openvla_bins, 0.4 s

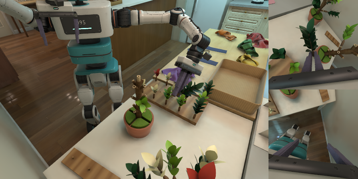R -347 -233 695, -16 70 69, -88 21 -42, 128. L 203 20 693, -37 91 18, -86 -26 -45, 11. Base. Camera 694, -2 -76 -65

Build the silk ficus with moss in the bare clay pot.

128 128 128 128 128 128 255 64 167 108 154 109 141 1 128 128 128
